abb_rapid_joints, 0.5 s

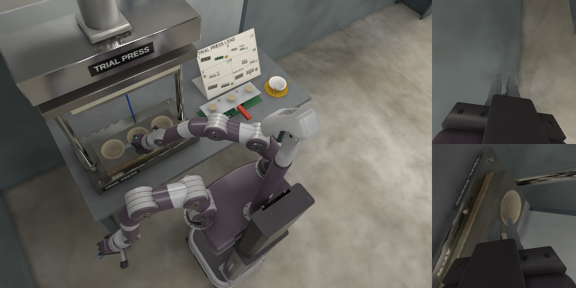R joints -46 38 31 61 -1 -1 -90, 519 283 993, 53 55 -65, 45 47 76, 16. L joints 75 12 53 104 0 -35 -90, 175 608 912, 19 68 -70, -18 -68 -71, 15. Torso joints 719. Base. Camera -242 417 2209, 39 -34 -85, -57 -82 7
T_ROB_R: MoveAbsJ [-45.7,38.3,31.4,61.2,-0.7,-0.6,-89.6], vmax, fine, tool0;
T_ROB_R: g_MoveTo 15.6;
T_ROB_L: MoveAbsJ [74.7,12.3,53.4,104.2,-0.1,-35.1,-89.6], vmax, fine, tool0;
T_ROB_L: g_MoveTo 14.8;
Set_torso [718.9];
Set_base [0.0,0.0,0.0];

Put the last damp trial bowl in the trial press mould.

T_ROB_R: MoveAbsJ [-45.8,37.4,31.8,61.7,0.0,-0.3,-90.3], vmax, fine, tool0;
